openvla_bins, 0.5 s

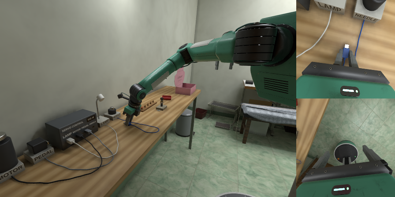R 550 -223 1057, 0 95 30, 97 -7 24, 110. L -118 142 861, -31 85 43, 45 -27 85, 19. Base. Camera 1216, 0 -95 -30

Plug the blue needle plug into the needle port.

128 128 128 128 128 128 255 121 115 115 128 128 128 0 128 128 128
